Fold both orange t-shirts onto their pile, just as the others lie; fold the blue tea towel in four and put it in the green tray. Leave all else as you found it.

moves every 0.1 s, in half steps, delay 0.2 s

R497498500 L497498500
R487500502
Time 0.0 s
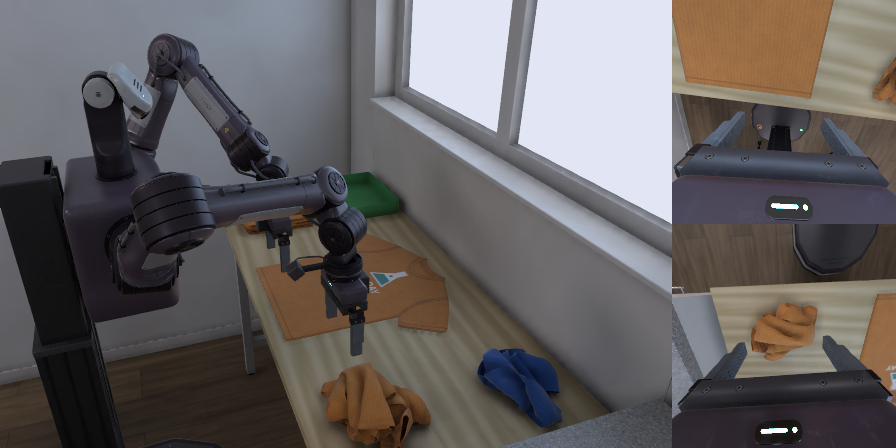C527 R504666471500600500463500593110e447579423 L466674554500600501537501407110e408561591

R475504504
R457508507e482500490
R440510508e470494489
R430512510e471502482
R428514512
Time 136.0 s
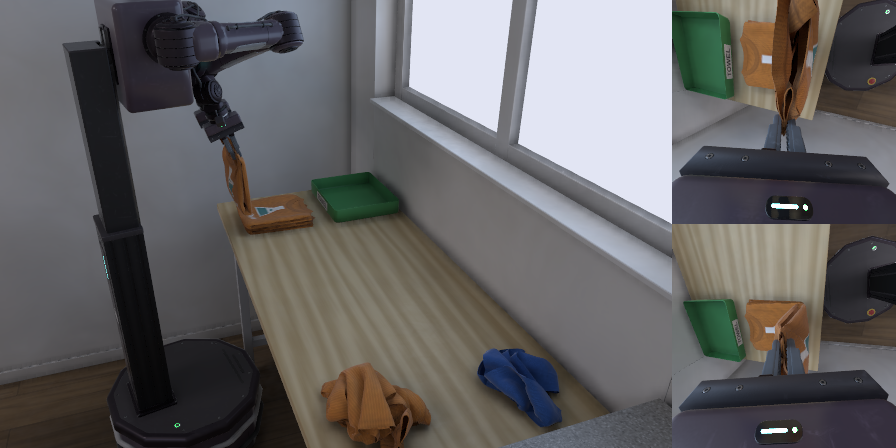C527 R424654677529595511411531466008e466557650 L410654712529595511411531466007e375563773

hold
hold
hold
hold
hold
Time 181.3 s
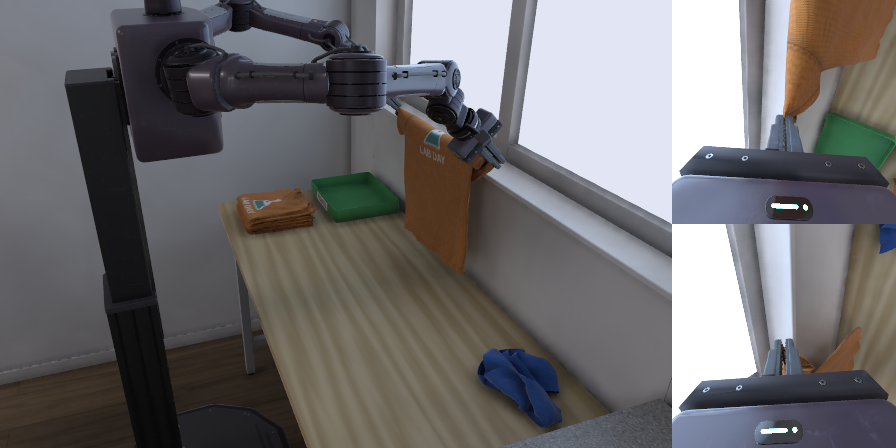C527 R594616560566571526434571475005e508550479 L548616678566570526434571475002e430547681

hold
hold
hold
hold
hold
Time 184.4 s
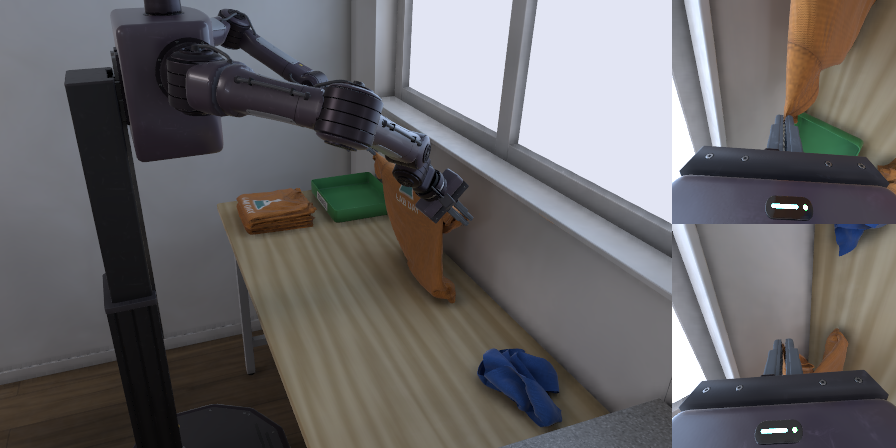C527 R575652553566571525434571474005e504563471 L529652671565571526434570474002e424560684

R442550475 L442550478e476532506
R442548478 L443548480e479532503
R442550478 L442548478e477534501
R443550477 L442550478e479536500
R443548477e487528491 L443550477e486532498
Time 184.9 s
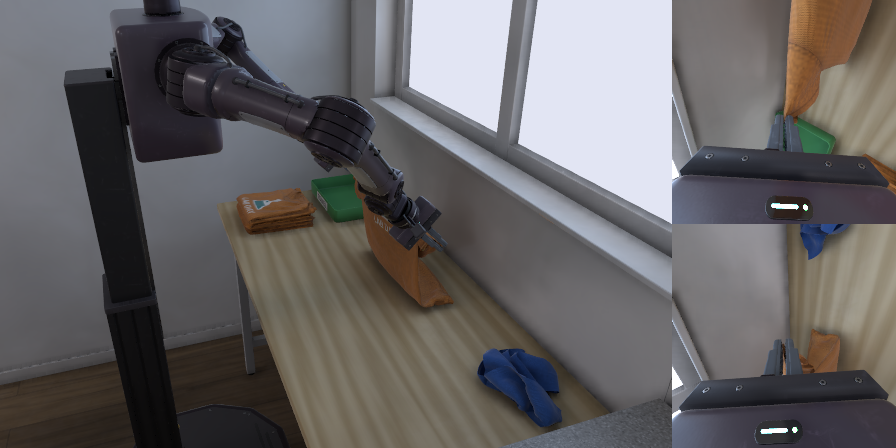C527 R560665547566571525434571474005e501568467 L513665665565571526434570474002e417568685

R443550477e484534488 L445548478e486534495
R445552478499498502500e482538490 L445550478500500500500e487536494
R445550478500500503500 L443552477499500502500e484536494
R445550478500500503500 L445552478497500503500e488534492
R445554478499500504500e487534502 L443552480499500504500e495532490
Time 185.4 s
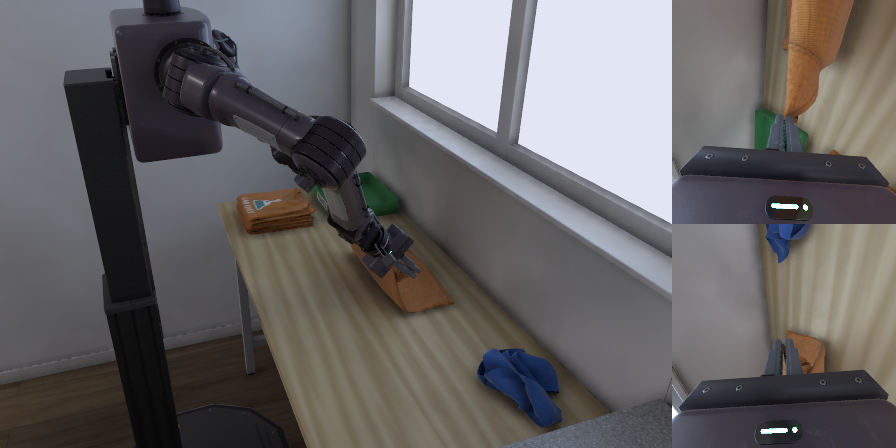C527 R545680541565571525434570473005e497577464 L498680659565571526434570474002e412577684

R445554478499500504500e484538500 L445554478499500504500e494534489
R443554477499500504500e485536502 L442554478499500504500e489538488
R445552478497500503500e482538503 L443552480
R446550479497500503500 L446550479499500504500
R446548479499500504500 L449548479e486536485
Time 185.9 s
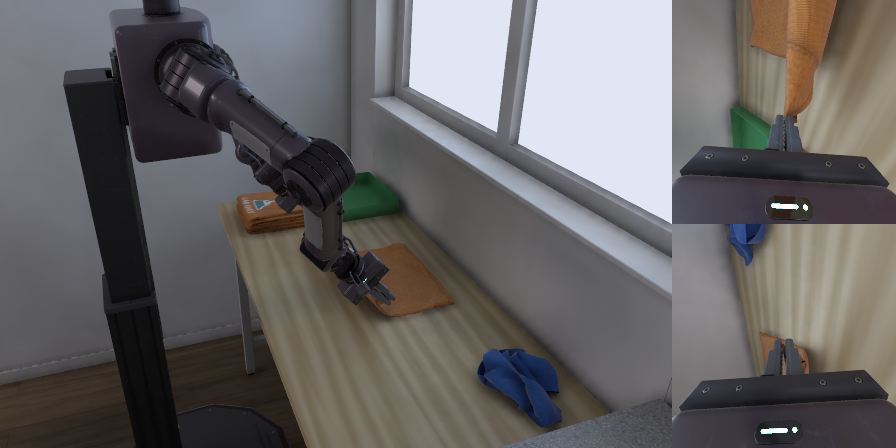C527 R531693535563574525431567473005e494584464 L485693653562574525431567473002e410584682

R451544480499500504500 L451544480499500504500
R453540480499500504500 L452540482498500506500
R456536483498500506500 L458536481498500506500
R459534483496500507500e481522497 L458534484496500507500
R462532485496500507500 L461532484496500507500
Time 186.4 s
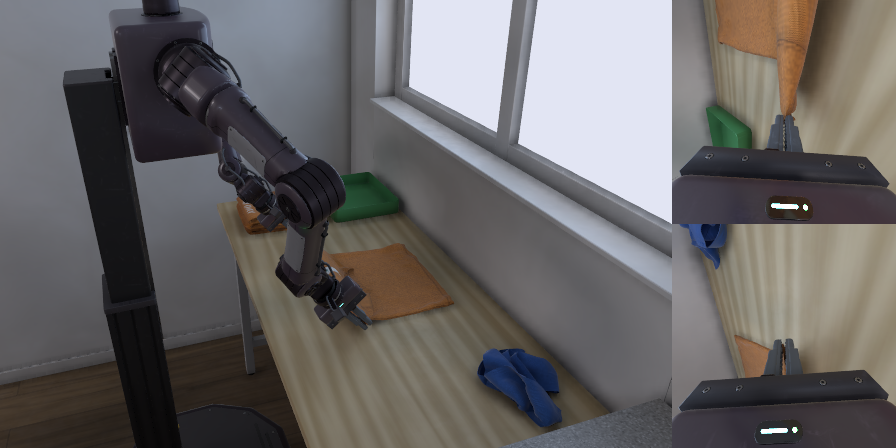C527 R517706530560577523429564472005e490592466 L471706648559577523428564472002e407593678

R464530484496500507500 L464528487498500509500
R472520489498500506500 L470522489
R480514493498500506500 L480514493499500504500
R490506496 L488508495
L496502499499500502500
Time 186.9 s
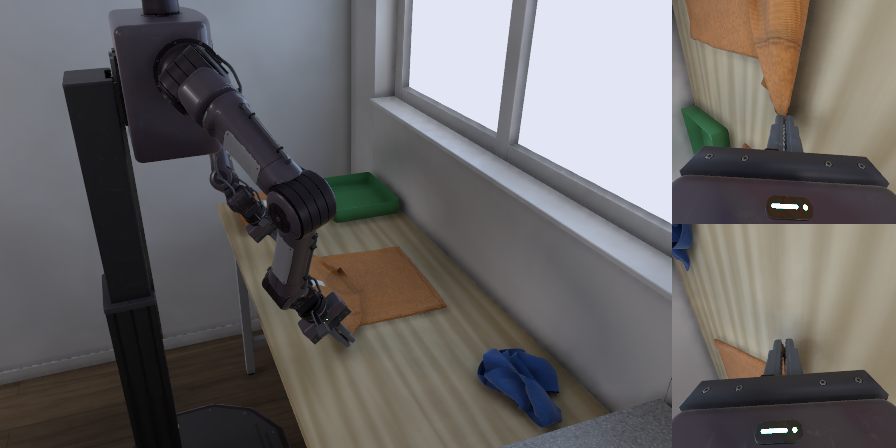C527 R507715526554581521424558470005e486597466 L461715644554581521424558470002e407597676

hold
hold
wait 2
L500498500
R500500500 L502498501
hold
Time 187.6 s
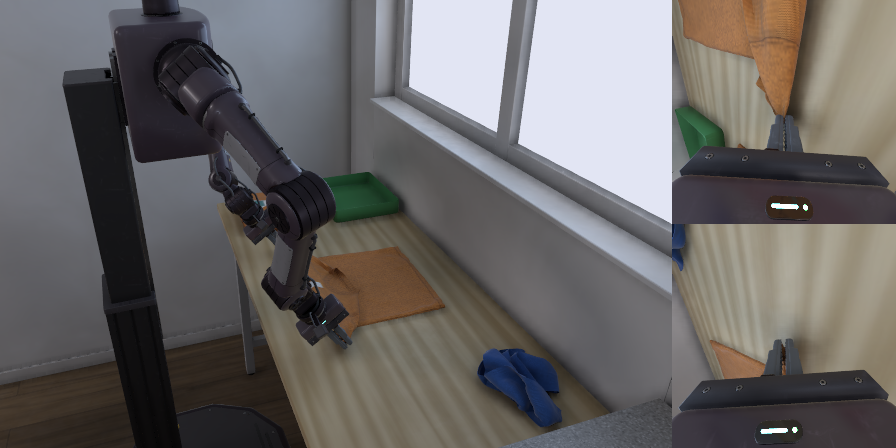C527 R507715526553582520424557469005e486597466 L460716644553582521424557470002e406597676

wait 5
R498498499 L498498499500500500510
R498496499500500500508 L498498499500500500511
L498496499
R500494500501500498519 L497494500500500500519
R498494499 L497494500
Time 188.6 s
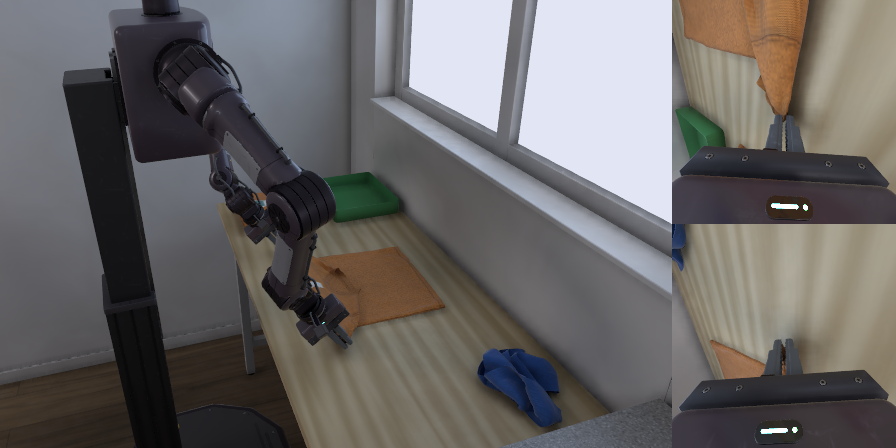C527 R507715526553582520424557469005e486597466 L461715644553582521424557470011e406597676

R496492499500500500500 L496494499
R487482494499498504500 L487482497497498503500
R479470487496496507503 L476470494495494506503
R475460483494494510500 L471460493493492508500
R476454485492490509506 L473454492492492509507
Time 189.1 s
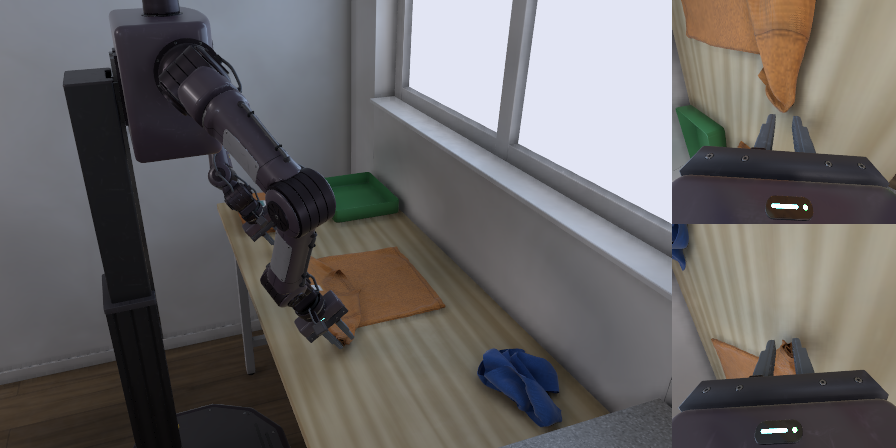C527 R506712525552583521423556468027e486595464 L459712643551583520423555468027e405595677

R493458496490482502500 L485462492489484504500
R506470508487476497506 L502472491486474498507
R520474520484472494500 L512478486484470500500e500492503
R529474528484472494505 L519480482484470500507
R535476536484470494500 L525480474484472497500
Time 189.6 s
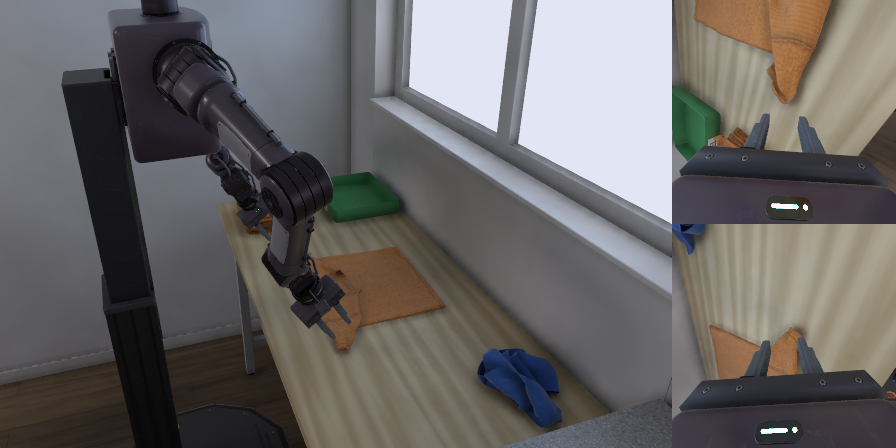C527 R503702524546587519428549451039e486585457 L455703641545587519428548450041e398588681

R538478542484470494506 L525482471484472497506
R541480544485472492500e529496528 L529484470484470497500
R546482548485472492506e532498533 L533486468484470497507
R546484551484472494500e531500538 L533490465484470497500
R544486552484472494505 L533492465486470498507
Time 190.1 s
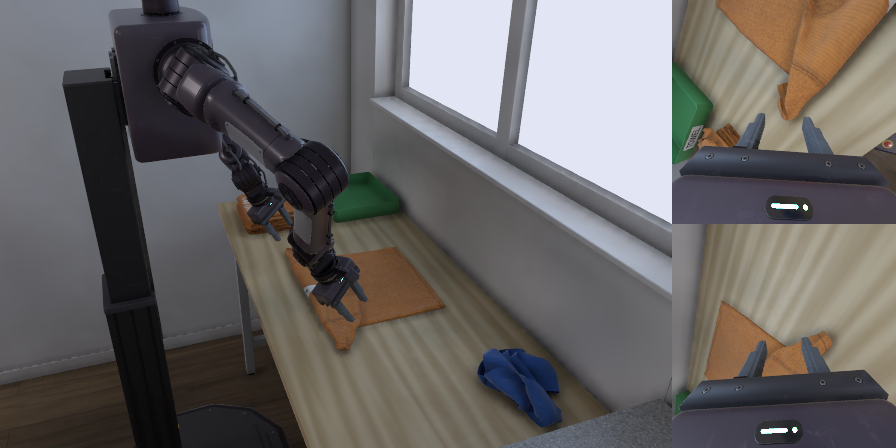C527 R516696536546586519451543425055e493583463 L464697633542589518449539424061e401591680

R540490551484472494500 L536494465484472497500
R539492550485472492500 L535496467484472497507
R534492552485472492500 L532498467484470497500
R532494555485472492500 L533498465486470495506
R532494557485472492500 L536500465487470494500
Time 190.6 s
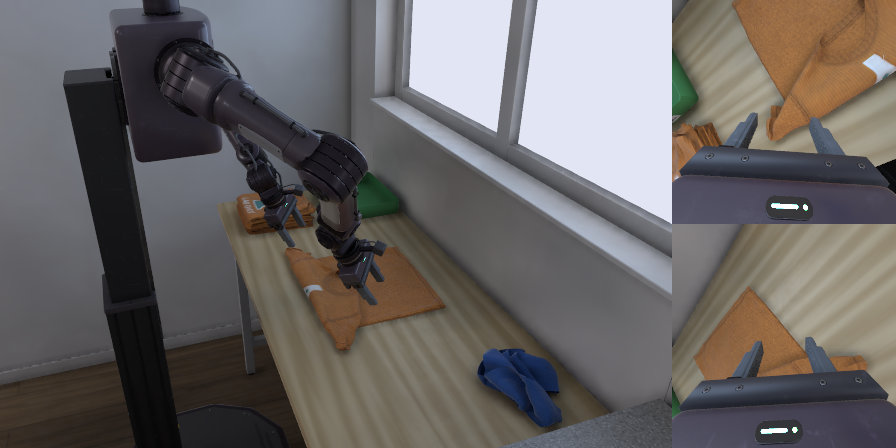C527 R527693551547586519476533409060e500584475 L474696624539591516474528407075e404599675

R532494560485472492500 L540500463488470495507e523538467
R531496565484472491500e524502569 L542500462488470495500
R528496568484472491500e522500575 L544500462487470494507
R529496570485470492500 L544504459487470494500
R527496572485472492500 L547504459487470494506
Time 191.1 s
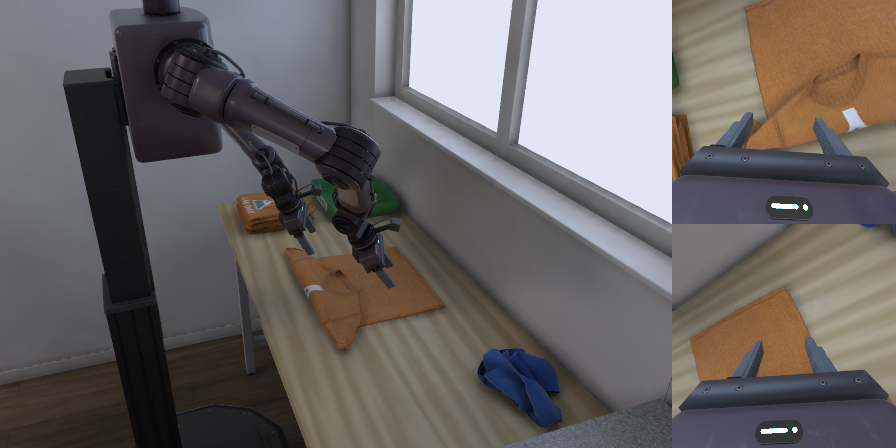C527 R536693566548586519501521402060e506585488 L485696615539591516500518402094e408607668

R527496575485472492500 L548504457487470494500
R526494576485472492500 L548504457487472494504
R521496564488478492500 L539506465490478496500
R514498544491484495500 L527504476493484496500
R506498521 L513500485
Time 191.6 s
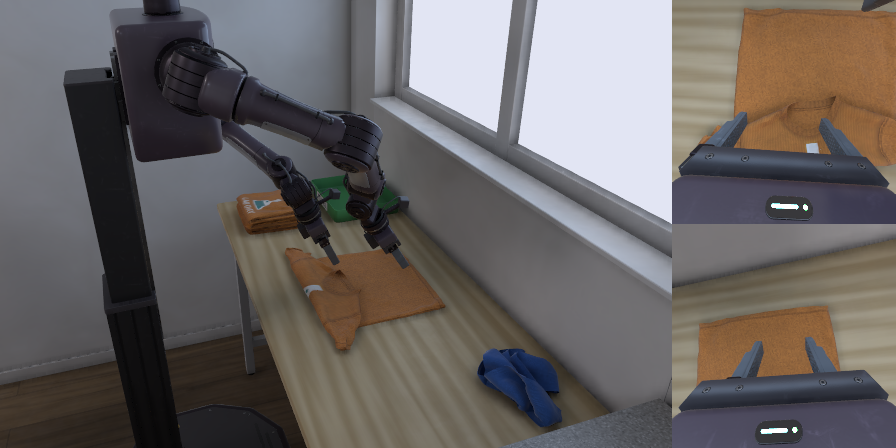C527 R544692588549585520530505405060e508586512 L499698603539591516530504405105e415618652

R500496506 L502498494498498499500
hold
hold
hold
R498498499 L500498500
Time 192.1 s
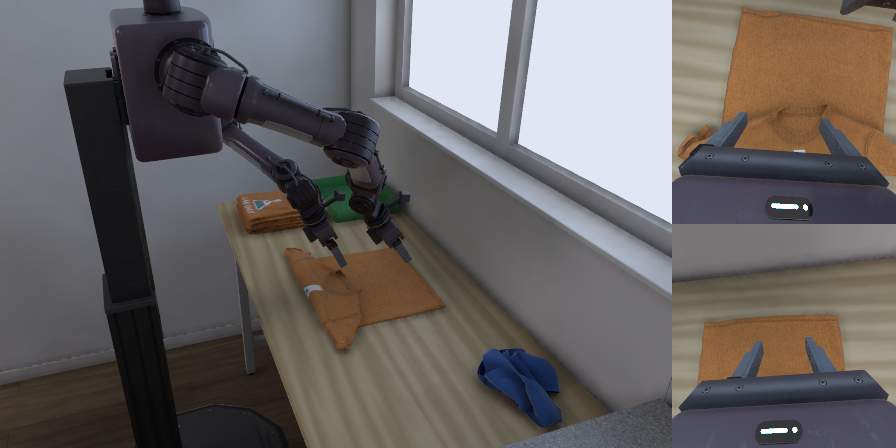C527 R545692591549585520533503406060e508586515 L501699601539591516534502406105e416619650

Re504502501 Le504510501
Re506506500 Le500518503
Re505512494 Le496524502
R498496499e507514492 L497496500e493530499
R498496499e507516492 Le491536498
Re507520492 Le491540495
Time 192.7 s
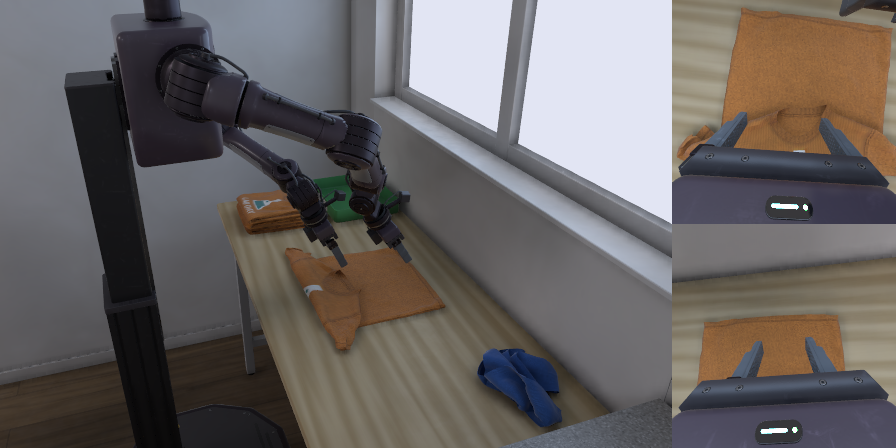C527 R545692591549585520533503406060e509587514 L501699601539591516533502406105e416622651

Re505522491 L498498499e490544494
Re505522491 Le489548491
Re507522492 Le489550488
Re507522492 Le489552485
Re504524493 Le487554481
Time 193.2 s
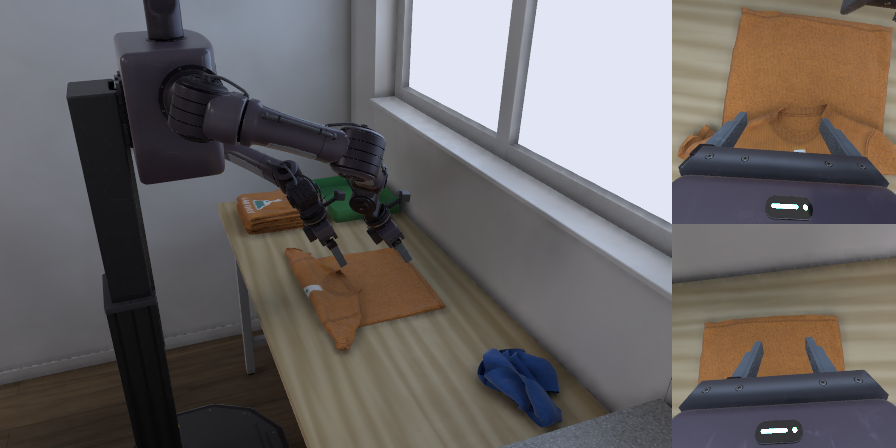C527 R545692591549585520533503406060e511592511 L501698601539591516533502406105e412633650

Re505524494 L498500499e489552479
Re504522495 Le490548478
Re503518497 Le492542479
R498500499e503516500 Le495534482
Re502512501 Le498526485
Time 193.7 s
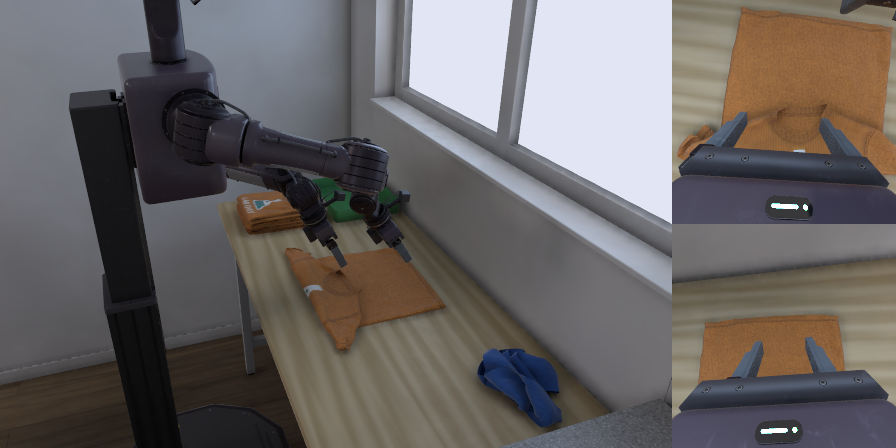C527 R545692591549585520533503406060e512599508 L501698601539591516533502406105e408649645

L498500499e501518490
Le501510496
hold
hold
R502512513498498499500 L501506496500498500500
